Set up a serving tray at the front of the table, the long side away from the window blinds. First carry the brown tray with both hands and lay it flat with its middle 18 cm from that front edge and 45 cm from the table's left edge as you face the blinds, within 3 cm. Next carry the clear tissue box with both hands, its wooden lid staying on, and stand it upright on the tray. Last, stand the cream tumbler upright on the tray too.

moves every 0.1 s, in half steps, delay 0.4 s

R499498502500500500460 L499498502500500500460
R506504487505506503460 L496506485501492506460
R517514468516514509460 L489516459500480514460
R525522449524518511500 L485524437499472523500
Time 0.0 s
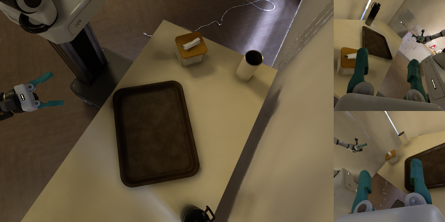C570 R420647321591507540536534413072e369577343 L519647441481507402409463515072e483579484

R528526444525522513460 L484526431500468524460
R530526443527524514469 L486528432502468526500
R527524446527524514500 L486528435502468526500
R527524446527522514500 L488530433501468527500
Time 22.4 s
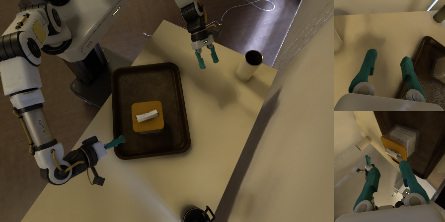C570 R461677289563557552437577492036e405618332 L546684366540556427414495449044e477607443

L568482518499490494500
hold
hold
hold
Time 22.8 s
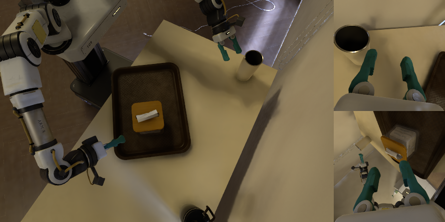C570 R461677289563557552437577492036e405618332 L567679372549554432420499440044e483613442

L499498502
hold
hold
hold
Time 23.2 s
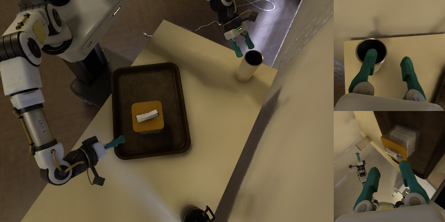C570 R461677289563557552437577492036e405618332 L573677373553553433422500438044e484615441

hold
R501496506 L499498504
R500496507
hold
L499498504
hold
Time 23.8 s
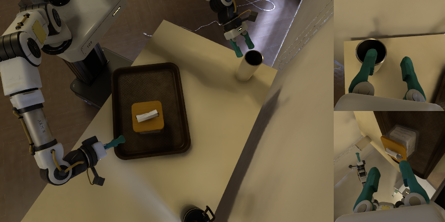C570 R461677289563557552437577492036e405618332 L574677373553553433422500438044e484615441

hold
L507520493
L517538482
L521550476
L520544478
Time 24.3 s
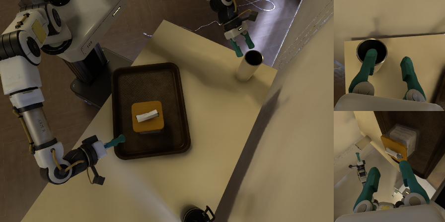C570 R461677289563557552437577492036e405617332 L574677373553553433422500438044e484615441

L514536483
L511526488
L506516492
L502508497
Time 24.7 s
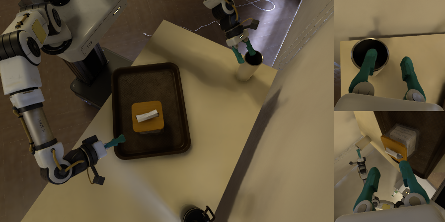C570 R461677289563557552437577492036e405617332 L578685369552553433421500438044e488624438

L500502500
hold
hold
L498498503500500500460
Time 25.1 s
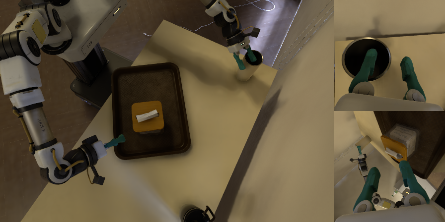C570 R461677289563557552437577492036e405617332 L579689367552553433421500438044e489629436

L498498503500500500460
L498498503500500500460
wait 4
L501498503500500500460
L501498503500500500477
hold
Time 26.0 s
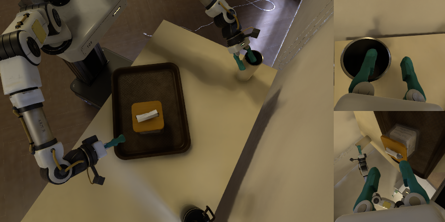C570 R461677289563557552437577492036e405617332 L579690367553553434422500438044e489629436

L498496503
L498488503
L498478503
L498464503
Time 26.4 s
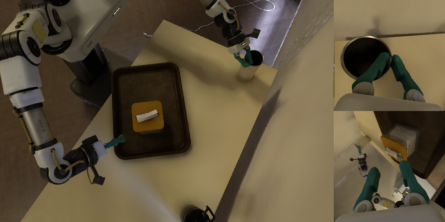C570 R461677289563557552437577492036e405617332 L580690367552553434422500438003e489629435

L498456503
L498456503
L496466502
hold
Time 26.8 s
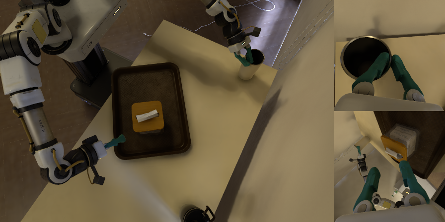C570 R461677289563557552437577492036e405617332 L580686367552553434422500438004e488627435

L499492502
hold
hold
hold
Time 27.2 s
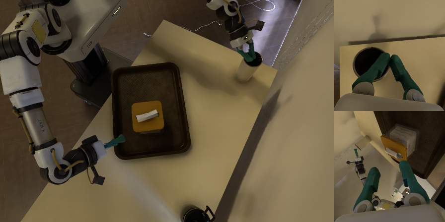C570 R461677289563557552437577492036e405617332 L579680367553553434422500438000e486624435

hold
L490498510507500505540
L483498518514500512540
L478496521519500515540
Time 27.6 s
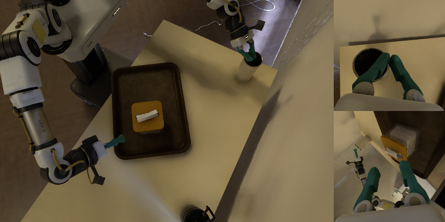C570 R461677289563557552437577492036e405617332 L579680367553553434422500438000e486624435

L480498522519500515537
L480498522519500515500
L483496522517500514500
L489496516513498509500
